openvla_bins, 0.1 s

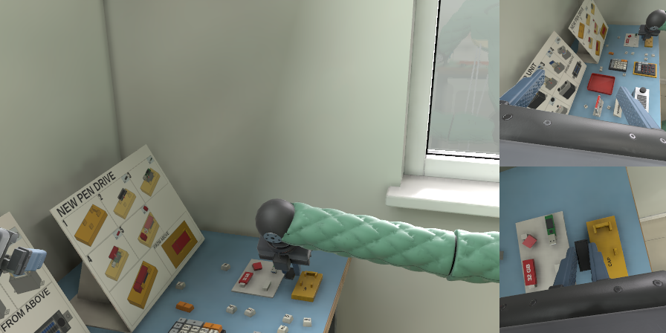R 95 234 1304, 19 60 77, 95 9 -31, 19. L -290 81 624, -7 17 98, 94 35 1, 110. Camera 727, -3 -94 -35

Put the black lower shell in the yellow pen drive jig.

137 130 129 128 128 128 27 128 128 128 128 128 128 255
